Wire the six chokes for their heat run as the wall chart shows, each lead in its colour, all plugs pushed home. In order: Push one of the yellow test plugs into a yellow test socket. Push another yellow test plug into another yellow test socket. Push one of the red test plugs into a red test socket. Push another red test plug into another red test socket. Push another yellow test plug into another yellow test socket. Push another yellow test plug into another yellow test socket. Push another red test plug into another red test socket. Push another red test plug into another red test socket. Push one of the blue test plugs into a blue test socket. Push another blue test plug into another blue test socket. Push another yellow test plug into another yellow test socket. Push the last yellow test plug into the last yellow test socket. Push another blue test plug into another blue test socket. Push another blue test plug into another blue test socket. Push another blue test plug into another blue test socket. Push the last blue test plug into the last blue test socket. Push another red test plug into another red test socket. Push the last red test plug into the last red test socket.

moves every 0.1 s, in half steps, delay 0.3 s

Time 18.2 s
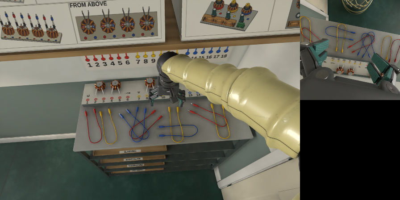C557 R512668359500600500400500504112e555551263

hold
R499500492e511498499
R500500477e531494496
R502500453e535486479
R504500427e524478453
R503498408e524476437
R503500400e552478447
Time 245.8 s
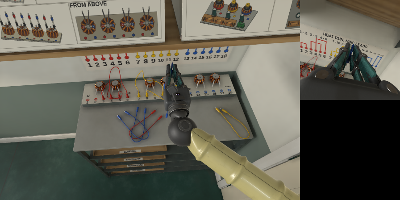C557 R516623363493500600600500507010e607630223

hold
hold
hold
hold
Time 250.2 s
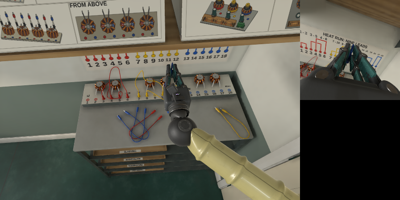C557 R516623363493500600600500507010e607630223

R555536472484496500500e520536439
R573554469474494500500e524544422
R575574473467486500500e519546421
R562584480468478502500
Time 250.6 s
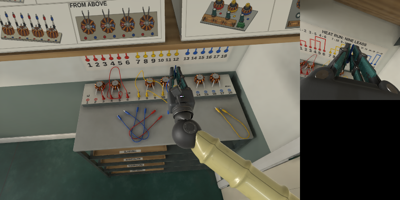C557 R521626360493504600600500507010e608632219

R546592493475472506500
R534598502482470506500
R527594511489472507500
R520582516495478506500
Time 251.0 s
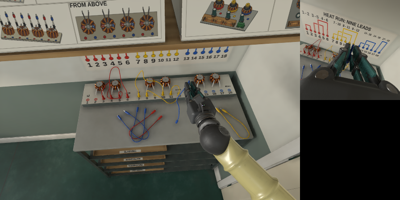C557 R535643355481525595598503519010e612642203

R516576518498480506500
R521568525499484504500
R532558533500490503500
R537552537500492503500
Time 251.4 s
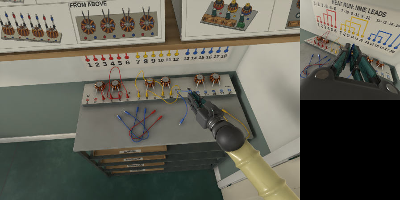C557 R541662358462529588592510537010e614648199

R543550542
R553546549506502499500
R559542557510506497500e500520536
R570546566512514497500e498514542
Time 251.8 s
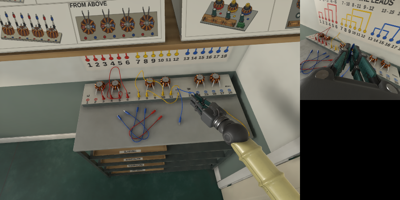C557 R548675365454529584589513544010e614652203

R578550572517524495500
R580552573519532495500
R581550574519536495500
R581550574519534495500
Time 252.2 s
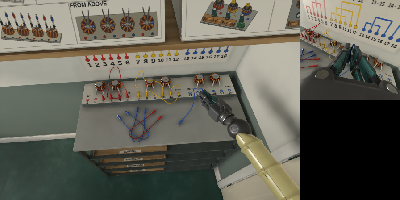C557 R562685378460523589592508539010e614657211

R581550574519532495500
R575556577518526499500e484524579
R562560577517516501500e479526585
R540566572513508500500
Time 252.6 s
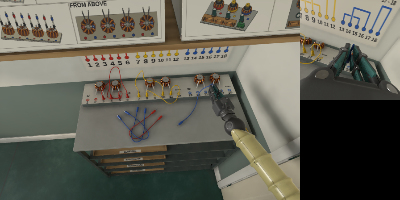C557 R580697394483511598599501517010e612660222

R518568565
R506554548503502500500
R496536530
R496516515
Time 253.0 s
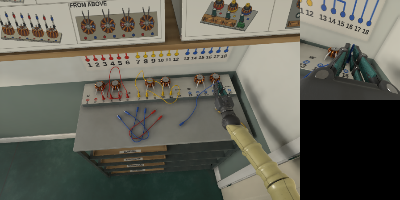C557 R592711410493501600600500507010e608667239

hold
hold
hold
hold
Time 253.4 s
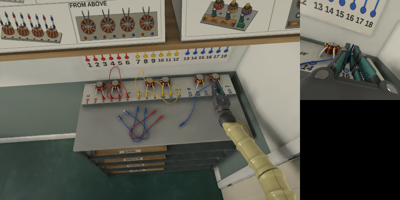C557 R592718416493500600600500507010e604671249

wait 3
R496496499
hold
R498498499
hold
hold
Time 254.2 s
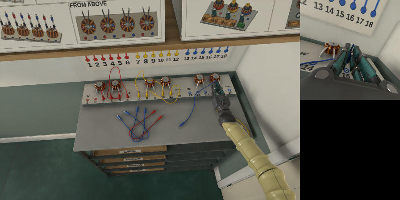C557 R592718416493500600600500507010e604671249

R498500499
R501502498
R502502497
R504504495
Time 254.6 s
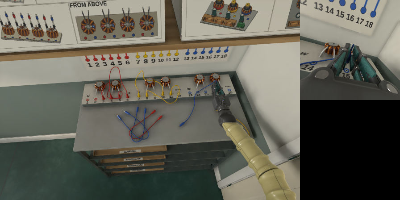C557 R592718416493500600600500507010e604671249

R504504495
R504504495
R502504497
R500508500
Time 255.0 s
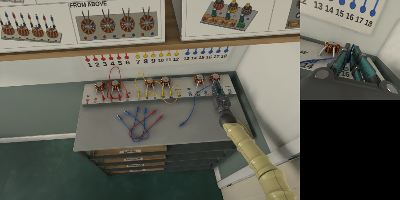C557 R593719416493500600600500507010e605671248

R499510502
R497510500
R498508499
R498508499
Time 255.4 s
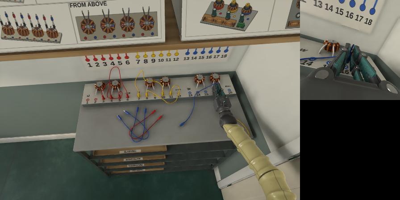C557 R594721415493501600600500507010e605672248

R500512500
R498516499
R498514499
R498514499
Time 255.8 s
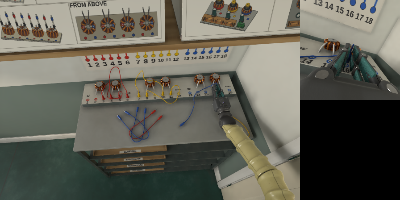C557 R594723415493500600600500507010e604673249

R498518499
R498522499
hold
hold
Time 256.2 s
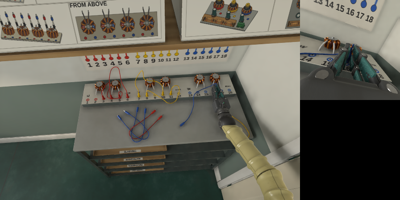C557 R594724415493499600600500507010e604673250

R498510499
R498506499
hold
hold
R499500502500500500500
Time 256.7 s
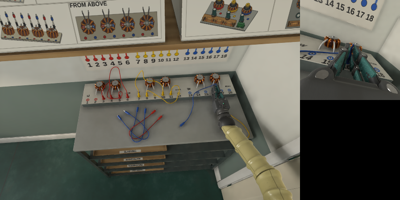C557 R594725415493499600600500507010e604674250

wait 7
R497500500500500500539
hold
R500498500
R500496500
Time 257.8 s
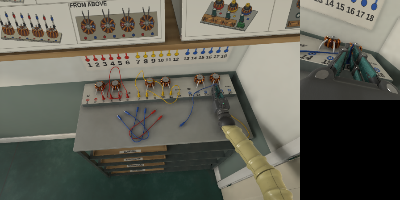C557 R594725415493499600600500507010e604674250

R498496499
R497496485498500499500
R498496468
R488490447488498499500
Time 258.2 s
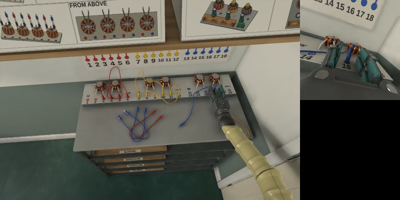C557 R594725415493499600600500507050e604674250

R468486437476494499500
R461486443463486499500
R458494457453480501500
R462498467449476503500e509490469
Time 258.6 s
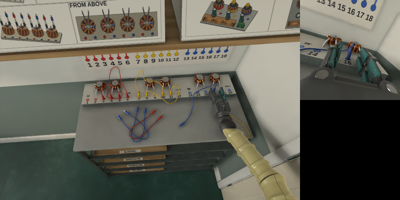C557 R593725410493501600600500507050e607672243

R460498471448472508500e507520478
R464500469449474510500e501510498
R460496471450476514500e495488516
R459498475450484519500
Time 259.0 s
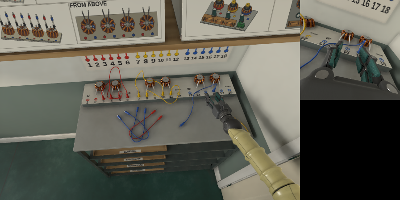C557 R584723399481533593598504519050e610664234

R462494477448492520500
R466496476448502520500
R470498476448510520500
R471500479448516515500
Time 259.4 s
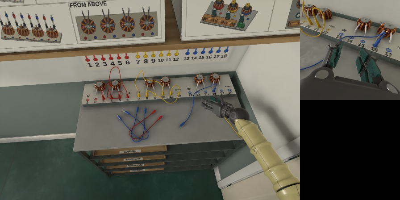C557 R577723392463560571593524529050e609663235

R469500481447518509500
R468498480448522505500
R471498479449526500500
R471498479449528493500e463438557
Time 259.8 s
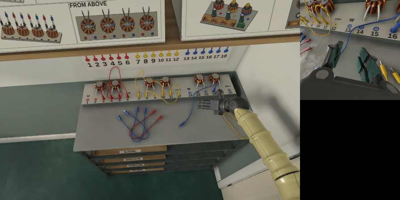C557 R571723387457576548589544510050e606655243

R471500479452528487500e457434561
R469498481454528481500
R469498478457530477500
R465500477467534471500
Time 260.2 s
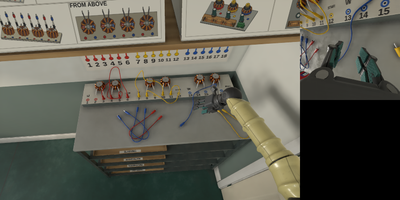C557 R564724382462589524587543477050e600645253

R461502475476538466500
R452502470485542468500
R445502467494546472500
R446512468499534482500
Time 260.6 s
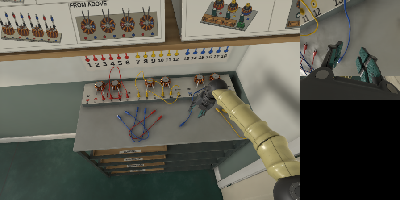C557 R558724378480598503584519448050e590632263

R453520473499516492500
R471522482498506499500
R488518493
R497510498
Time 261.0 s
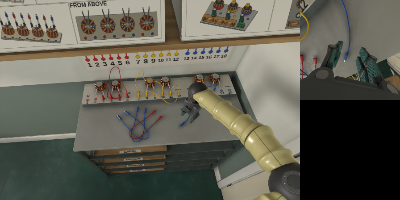C557 R548725372498600500568501427050e582619267

hold
hold
hold
R500518500500498500480
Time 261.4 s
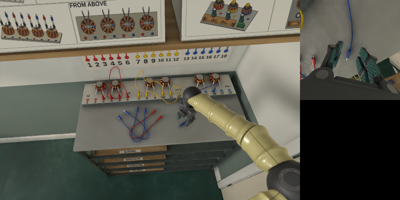C557 R543729369500600500564500423050e582619268

R502538501
R500540503
R499528502
R498512499
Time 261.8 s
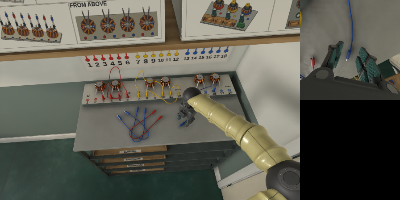C557 R543731369500600500565500424048e582620268

hold
R500500500
hold
hold
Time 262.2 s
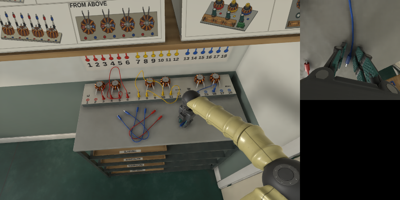C557 R543737369500600500565500424030e581622270

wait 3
R500502500
hold
hold
R500502500498500499478
hold
R500502500500500500500
hold
R500490500
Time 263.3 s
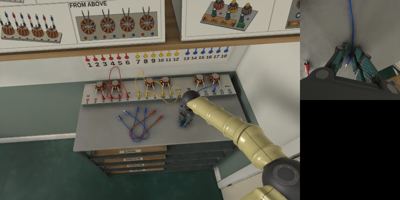C557 R543737369500600500565500424025e581622270

R499472502500500500496
R500442503504500498500
R505410507511500499500
R514398514525500497500
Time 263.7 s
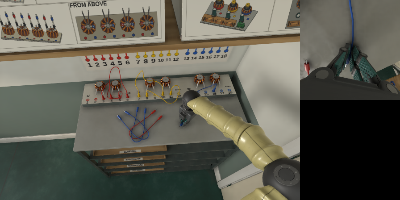C557 R543737369500600500565500424011e582622270

R525406523539502493500
R536422529549504490500
R540430534551504487500
R541434535551504487500e523484439
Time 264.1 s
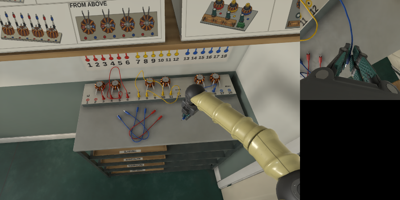C557 R545720371501600510565507424011e584615262

R540432537552502485500e522492443
R540434537552496482500e522500449
R539436538549488480500
R538440543546482478500
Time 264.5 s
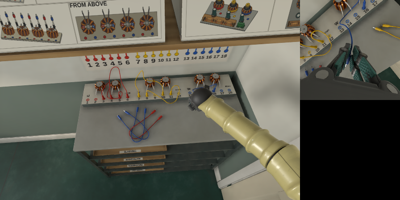C557 R554702379511587548565531430011e588609248

R537444547546480478500
R536448551546478478500
R535454556546476478500
R530462559544476476500
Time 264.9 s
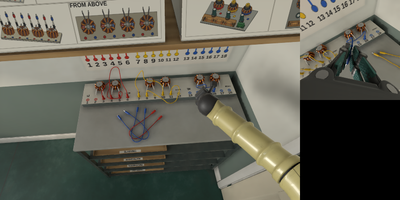C557 R562689388515563576576542450011e594611239

R525470558542478479500
R523476554539480480500e528600510
R522482553536482480500e519588518
R516488554532484479500e512584527
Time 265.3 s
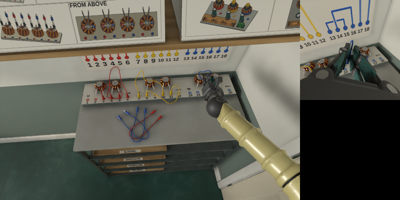C557 R569680398510537592587541474011e601625236

R514494557527484478500e506582535
R515502568522486472500e496580550
R514510580517488465500
R504530569510492467500
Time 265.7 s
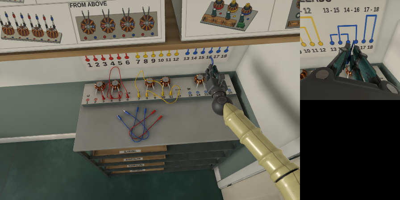C557 R573675410501512599595532495011e605642240

R493552548505498474500
R477566507504500482500
R464580471501500488500
R461594449
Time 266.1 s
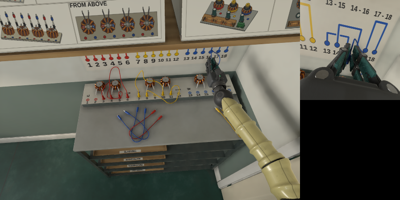C557 R576678425493501600599510507011e603657251

R465606447
R475608460
R489598476
R497572485
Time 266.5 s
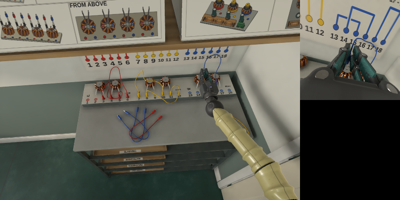C557 R569697420493501600600500507011e603666251

R499544492
R498520496
hold
hold
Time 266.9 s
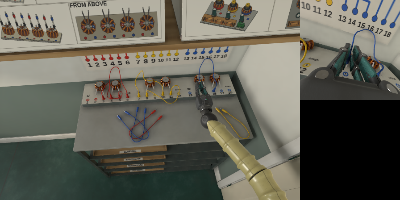C557 R567714415493500600600500507011e604677249

hold
R500500500
R501502498
R504504498
R505504497
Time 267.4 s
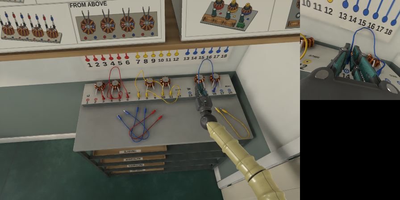C557 R567717414493500600600500507011e604678249

R505504497
R504504495
R502504497
R500506500
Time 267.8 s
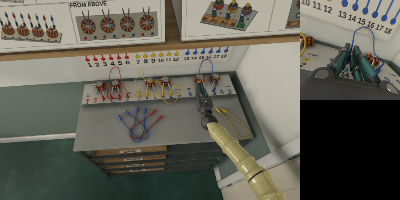C557 R568718414493500600600500507011e604679248

R499508502
R497510500
R498510499
R498512499
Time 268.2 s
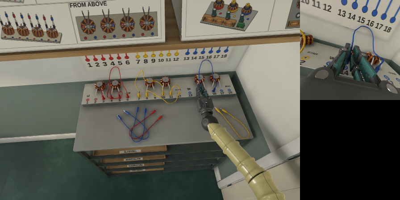C557 R569719413493500600600500507011e605680248

R498512499
R498514499
R498514499
R498516499
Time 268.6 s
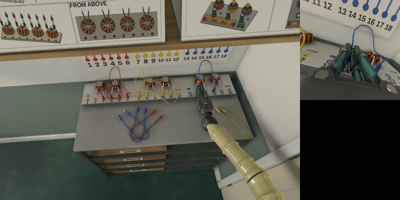C557 R569721414493500600600500507011e604681248

R498520499
R498522499
R500522500497500500500
hold
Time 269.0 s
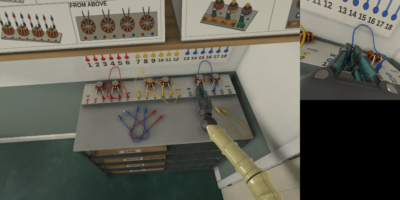C557 R569723413493499600600500507011e604682248

R499514502
R500510500
R500508500
hold
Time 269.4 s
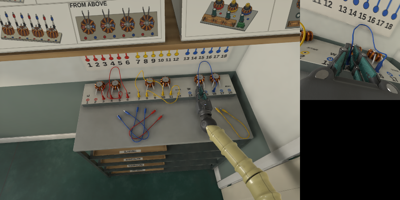C557 R569724413493498600600500507011e604683248

hold
R499500502500500500500
hold
hold
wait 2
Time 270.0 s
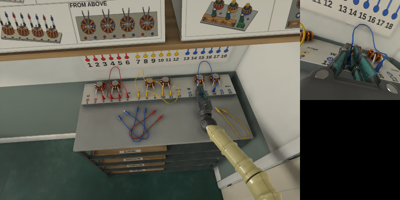C557 R569724413493499600600500507011e604683248

hold
R498498499
hold
R497498500500500500539
hold
hold
R500500500
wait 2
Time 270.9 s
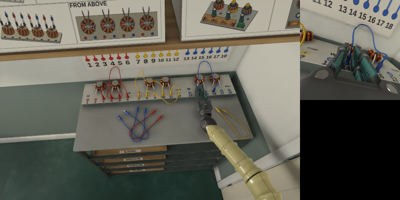C557 R569724413493499600600500507017e604683248

R498498496
R499498482497500500500
R503496461
R503482428
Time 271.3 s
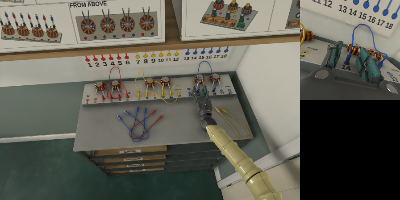C557 R569724413493499600600500507050e604683248

R504470401
R507462388498500503500
R509464392494500508500
R511470425484504523500
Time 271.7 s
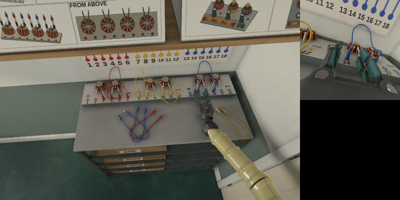C557 R570723405493500600600500507050e607680240

R514480460476508537500
R511488483472510542500
R513490490472514539500
R513488493472520539500
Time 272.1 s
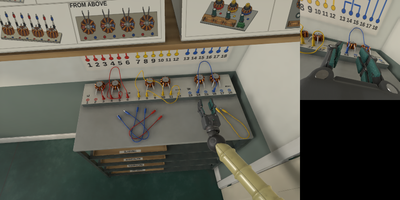C557 R572715384495506600599509504050e613674220

R517490495471524540500
R517492498471526540500
R520490498472528539500
R518490499473530537500
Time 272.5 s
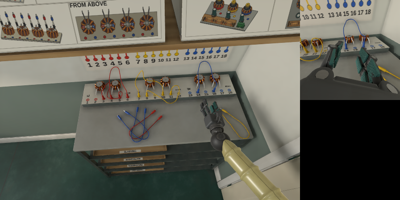C557 R575714381500522597593535492050e614665217

R517492501473534537500e491464524
R517492501473534537500
R519492502474534536500
R520490503476536534500
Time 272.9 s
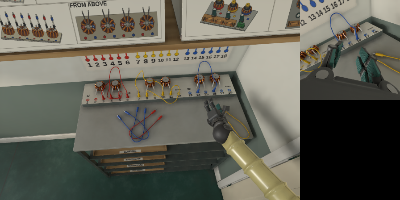C557 R579712380509545589572558463050e612654220

R516492502476538534500
R518492504476538534500
R518492504476536534500
R519494505474538533500
